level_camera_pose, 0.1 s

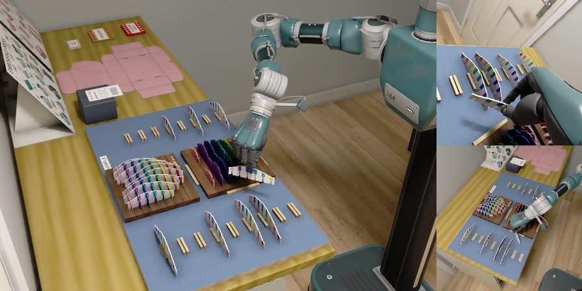R 83 829 1039, -6 99 -11, -48 -12 -87, 0, tips 15 41 124, 16 53 125, 6 45 63, -10 42 56, -22 42 51. Camera 947, 0 59 81, 100 1 0
R521707510494599489452488413000t500500500i500500500m500500500r500500500l500500500

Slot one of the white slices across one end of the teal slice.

R516707514496599489468488406000t501508497i501492497m500499501r500500501
